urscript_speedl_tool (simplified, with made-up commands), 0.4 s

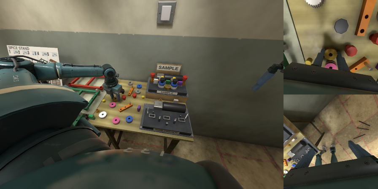R 459 216 226, 0 100 0, 81 0 -58, 110. L -177 464 442, 0 100 0, 91 0 -42, 38. Base. Camera 479, 0 69 72, 100 0 0

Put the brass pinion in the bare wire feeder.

right: speedl(in_tool([0.000, 0.000, 0.000, 0.00, 0.00, 0.00]), a=5)
right: rq_move(0)
left: speedl(in_tool([0.000, 0.001, -0.011, 0.00, 0.00, 0.00]), a=5)
left: rq_move(180)
set_base([0.000, 0.000, 0.000])
